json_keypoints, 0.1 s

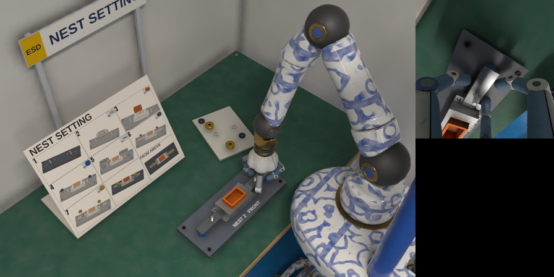R 365 41 26, -1 0 -100, -100 0 1, 41, tips 0 -34 134, 21 15 132, -21 15 131. Base. Camera -119 784 1214, 45 -48 -75, -73 -68 0
{"arm": {"points": [365.2, 40.5, 146.2, 395.0, 40.9, 26.0, 334.1, 41.1, 26.4], "thumb": [0.0, -34.4, 133.8], "index": [20.9, 14.9, 131.7], "middle": [-20.6, 14.7, 131.0]}, "base": [0.0, 0.0, 0.000]}

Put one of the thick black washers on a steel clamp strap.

{"arm": {"points": [365.3, 40.6, 146.2, 397.9, 41.0, 26.1, 331.2, 41.1, 26.4], "thumb": [0.0, -31.4, 132.8], "index": [26.1, 16.2, 132.0], "middle": [-26.3, 16.1, 132.5]}, "base": [0.1, -0.1, 0.000]}
